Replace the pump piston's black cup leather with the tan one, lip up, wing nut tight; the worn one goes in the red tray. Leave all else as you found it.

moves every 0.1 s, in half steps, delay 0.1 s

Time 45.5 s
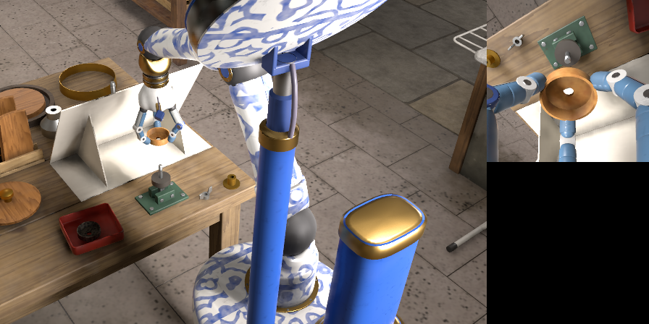C539 R459741570499600500406499534051t500468646i529517646m470517646e508656510

R500542494
R500562494500500497500
R501570496
R500560497
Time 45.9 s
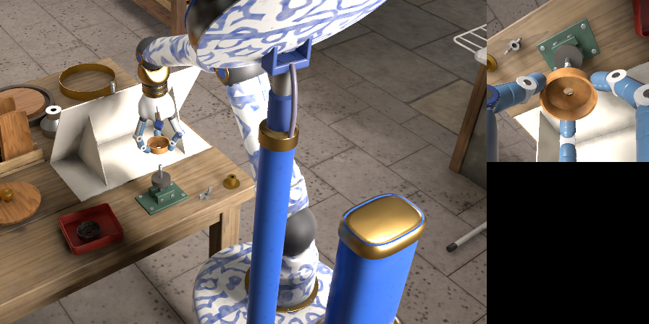C539 R458750570501600500406501535051t500468646i529517646m470517646e506657511

R500544497
R501522499
hold
hold
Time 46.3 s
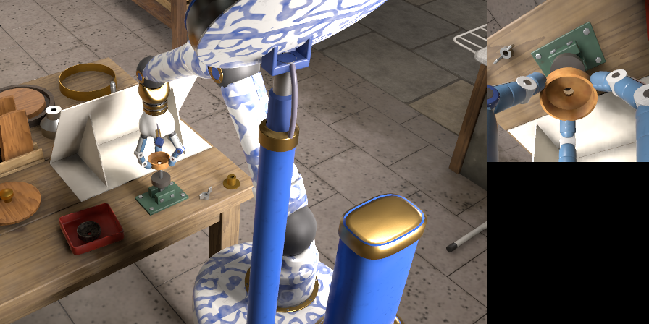C539 R458760569502600500406502535051t500468646i529517646m470517646e503659514

hold
R499500501
R500502500501500499500
R501506501
R501508501
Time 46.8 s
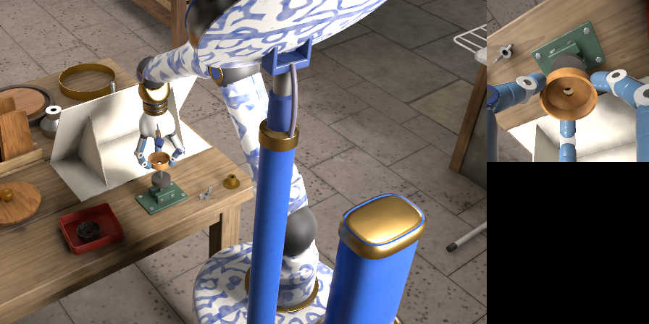C539 R459760569502600500406502535051t500468646i529517646m470517646e503659514

R501510501
R500510500
R500510500i482491493m519491493
R500512500
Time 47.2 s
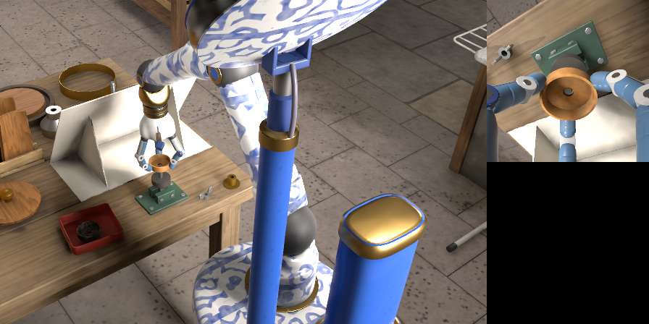C539 R459762570502600500406502535051t500468646i529517646m470517646e503660515

R500512500
R500512500
R500510500
R500512500
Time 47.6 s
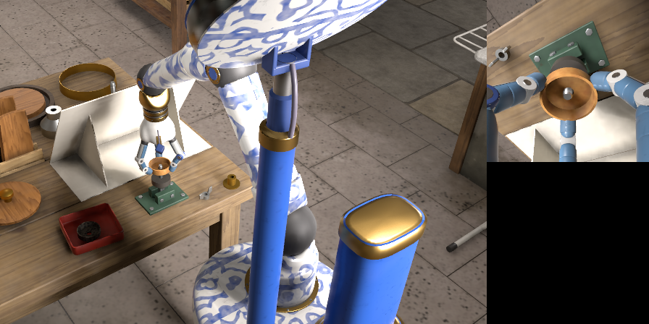C539 R459765570502600501406502535051t500468646i529517646m471517646e502661515

R500516500
R500500500
Ri482490494m518489494
hold
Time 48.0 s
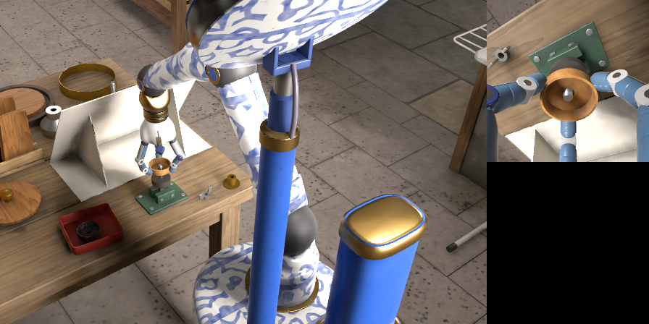C539 R459765570502600501406502535051t500468646i529517646m471517646e502661515

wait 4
R500506500
R500510500
R500516500
R500520500
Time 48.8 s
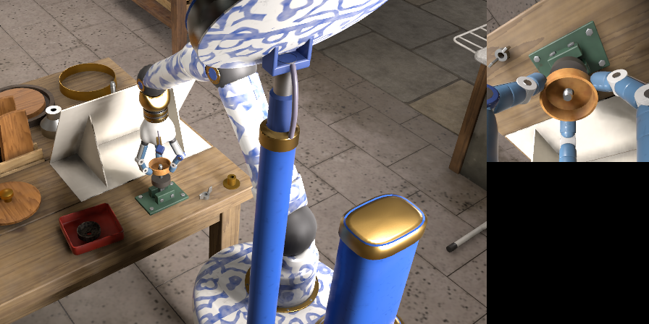C539 R459765570502600501406502535051t500468646i529517646m471517646e502661516

R499500501
R499492501
hold
hold
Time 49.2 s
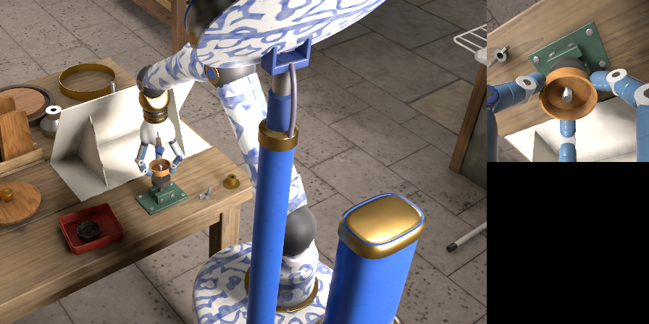C539 R459765570502600500406502535051t500468646i529516646m471517646e502661516

hold
hold
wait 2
R501500499
R501504499
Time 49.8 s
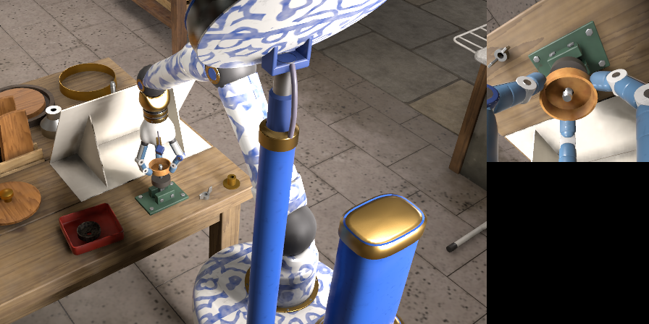C539 R459765570502600500406502535051t500468646i529516646m471517646e502661516

R501508499
R500510500
R500510500
R500510500
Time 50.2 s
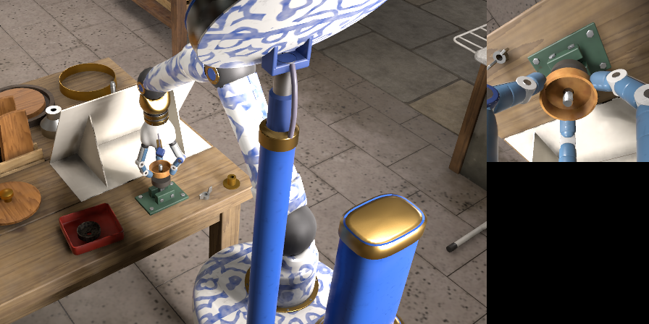C539 R459767569502600500406502535051t500468646i529516646m471517646e502661516

R500512500
R500512500
R500510500
R501510499
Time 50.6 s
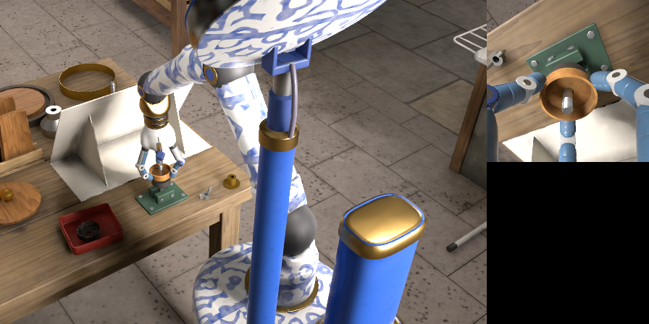C539 R459770569502600500406502535051t500468646i529516646m471517646e501662517

R501512499
R500512500
R500510500
R500510500
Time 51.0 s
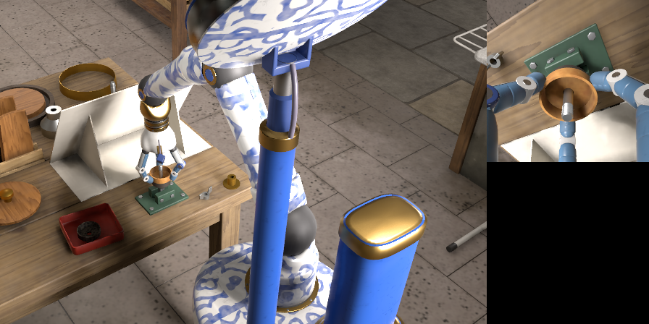C539 R459771569502600501406501535051t500467646i529516646m471517646e500662518

hold
R500500500500500500500
hold
R500502500499500499500
hold
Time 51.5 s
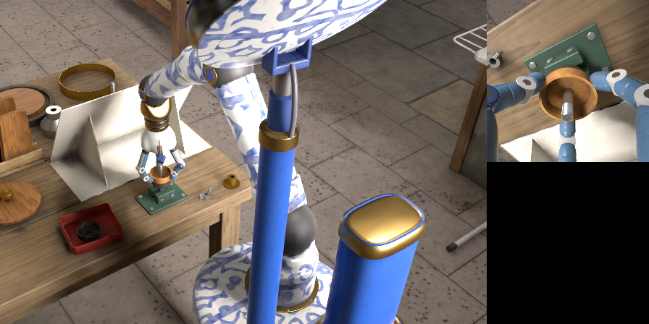C539 R459771569501600501406501535051t500467646i529516646m471516646e501662517

hold
hold
Rt500512496i486492495m514492495
Rt500505499i494497499m506497499
Rt500499500i501500500m499500500
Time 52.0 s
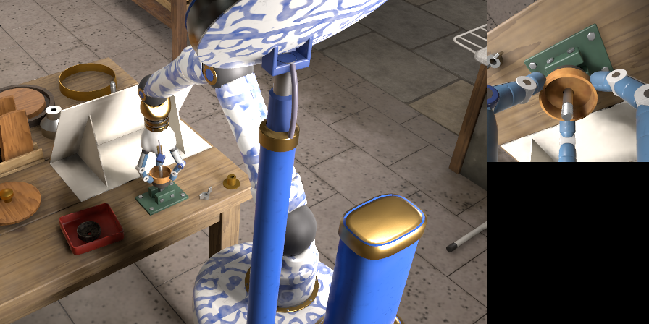C539 R459771569502600500406501535051t500467646i529516646m470517646e501662518

Rt500499500i501501500m499501500
Rt500498500i501501500m499501500
Rt500498500i502501500m499501500
Rt500495500i504503500m496502500
Rt500495500i505503500m496503500
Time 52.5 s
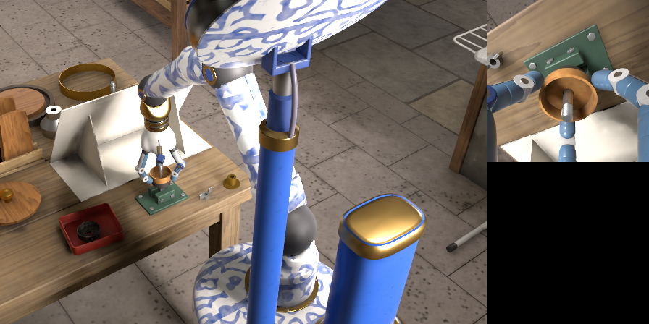C539 R459772569502600500406502535056t500465646i531517646m468518646e500663518

Ri503502500
Rt500498500
hold
R500498500
R500494500
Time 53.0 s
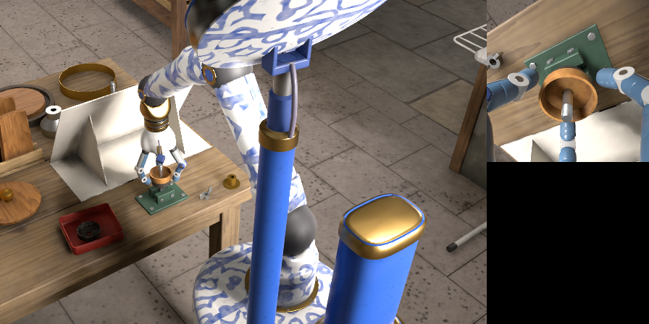C539 R459772569502600500406502535065t500460646i535520646m465520646e500663518

R500476500
R501456501
R506436503499500501500
R513424507
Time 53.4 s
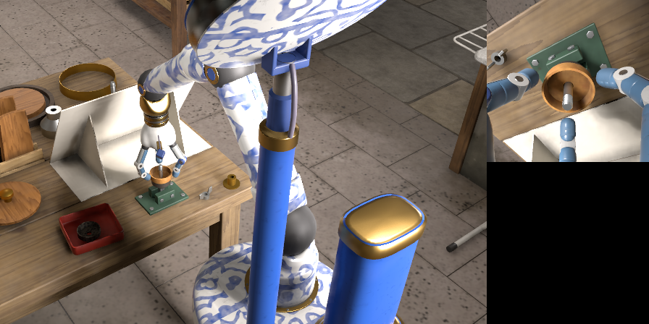C539 R459767569502600500406502535066t500459646i535520646m465520646e502661516

R547444520499500501500
R585474533
R609494542
R615500544
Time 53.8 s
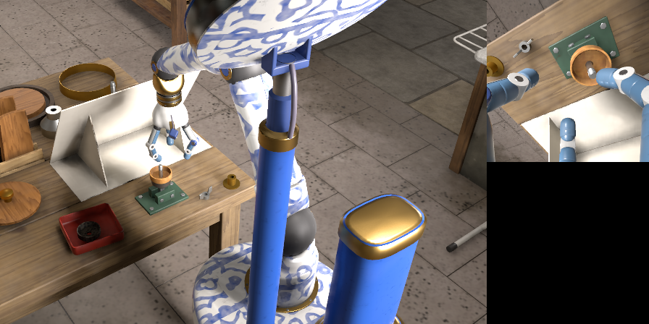C539 R469755573500600500406500535066t500459646i535520646m465521646e510657513

R616508546
R612516544
R590544535
R563568523500500500500
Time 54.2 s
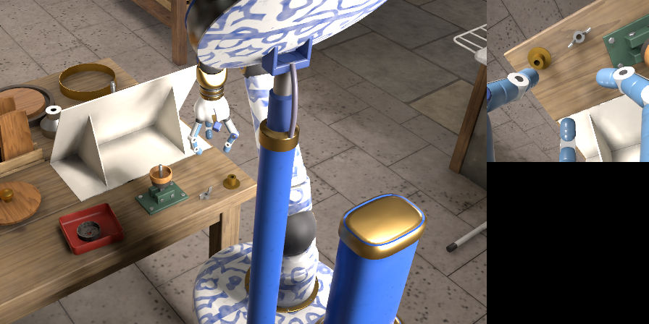C539 R494757583500600500406500534066t500459646i535520646m465521646e518656516

R539566514
R524546506
R511522502
R503508500
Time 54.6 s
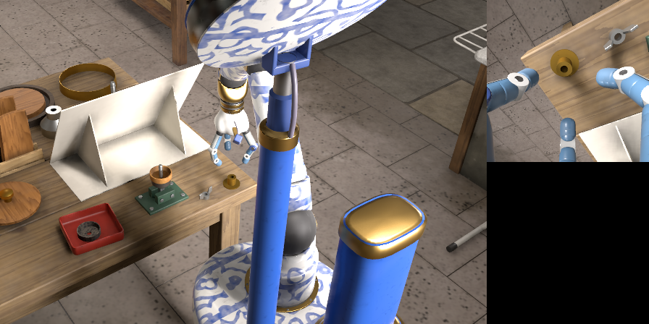C539 R504769587500600499406500534066t500459646i535520646m465521646e519659523

hold
hold
R500516503t500502500i499500500m501499500
R500536503t500508500i494497500m506496500
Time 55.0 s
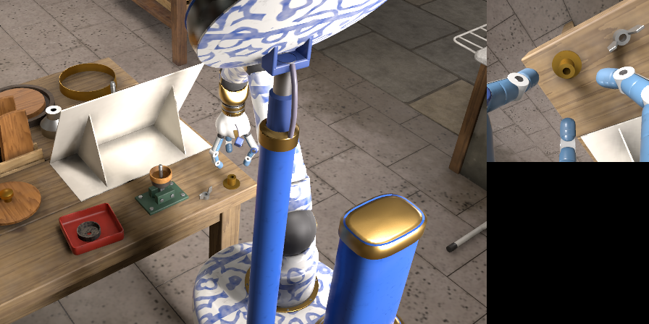C539 R505771587500600500406500534066t500459646i535520646m465521646e519660523

R501556501t500512500i490495500m510494500
R501564501t500512500i490495500m510494500
R501556501t500505500i491495500m509495500
R500540500t500505500i497498500m504498500
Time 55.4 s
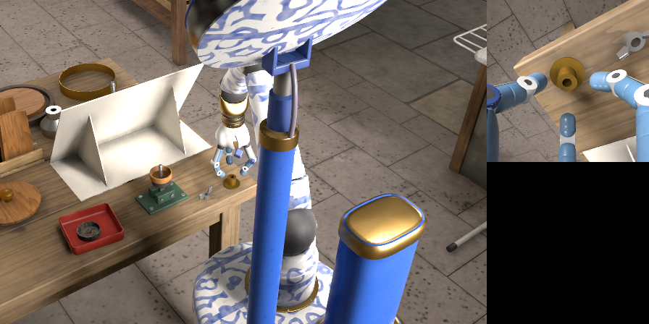C539 R505782587501600499406501534047t500470647i527516646m472516646e518664529

R501520499i497498500m504498500
Rt500503499m503499499
Rt500507498i491495497m509495497
Rt500501500i500500501m501500500
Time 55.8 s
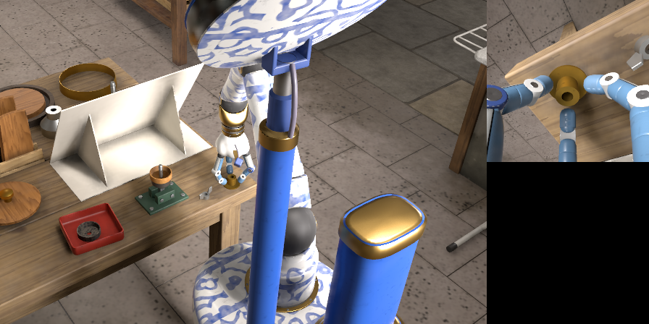C539 R505787587500600500406501534036t500475646i523513646m478513646e517666532

Rt500504499i495497498m505497498
Rt500501501i500500502m500500502
Rt500503501i494497501m503498501
Rt500502501i499499501m501499501
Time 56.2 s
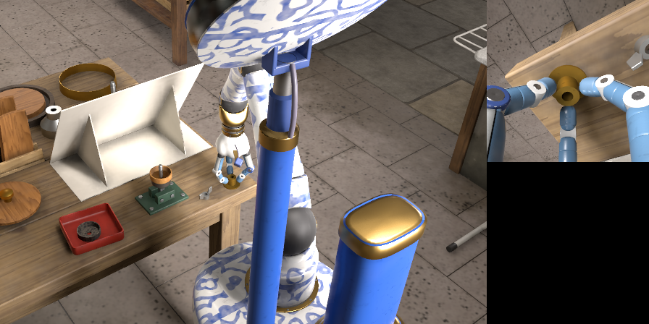C539 R505787587500600500406500535026t500479645i518511645m482510645e517666532

Rt500504500i496498500m503498500
Rt500501500i500499500m503498501
Rt500499500
Rt500504498i495497497m503498498
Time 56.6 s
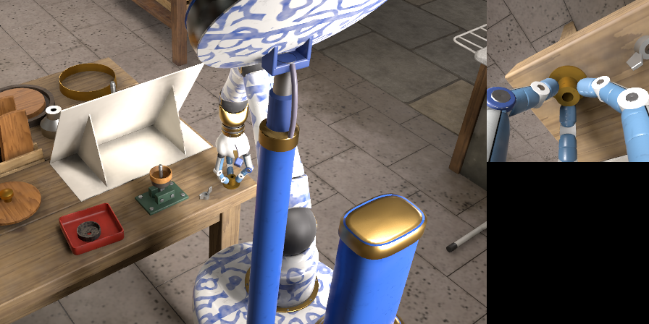C539 R505787587500600500406500535022t500481647i517510647m485509647e517666532

Rt500508497i490494495m508495495
Rm507496495
R499496499t500508497i490494495m508495495
R496480499t500509496i489493494m510494494
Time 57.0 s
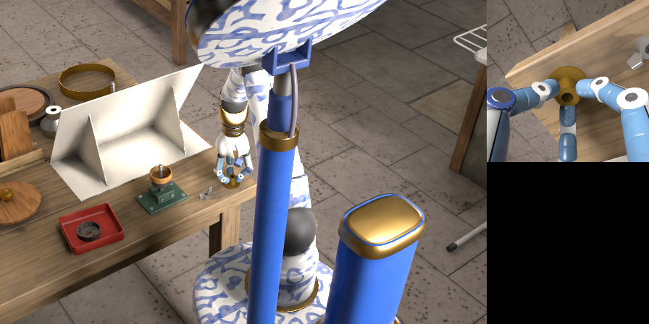C539 R505787587500600500406501535019t500482646i515509646m486508646e517666532

R494460497t500510496i488493494m511494494
R491432497t500510495i487493493
R489408498t500511495i486492493m512493494
R487394496t500512494i485491491m514492492
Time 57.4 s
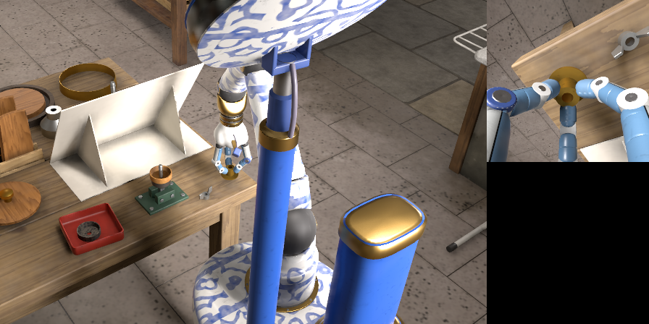C539 R503776587500600500406500534018t500483646i515509646m486508645e518662527

R481390494t500513494i483489490m515491491
R460404484
R436424475t500513493
R413458467i483490490
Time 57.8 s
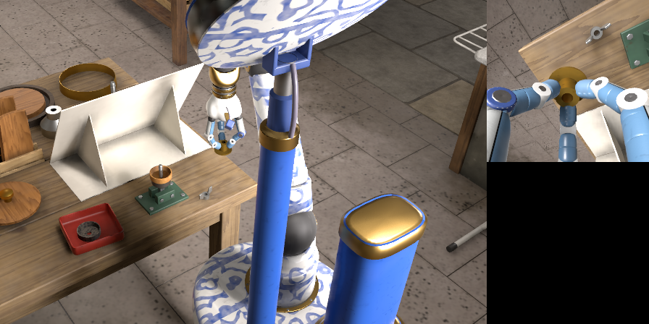C539 R497754584500600500406500534018t500483646i515509646m486508645e519656516

R397486461
R391500458
R394502458500500500500
R400500461
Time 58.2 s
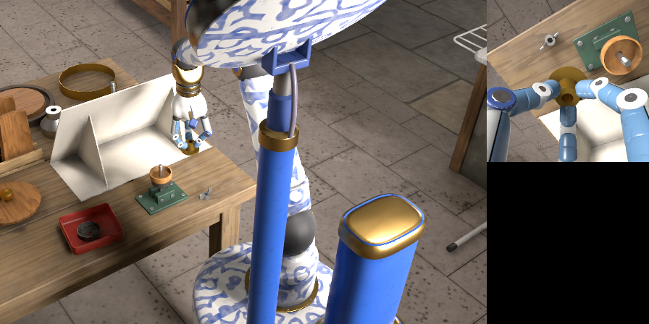C539 R475751576501600500406501535018t500483645i514509646m486508645e514655512

R414500466
R447512478
R476522491
R494516497
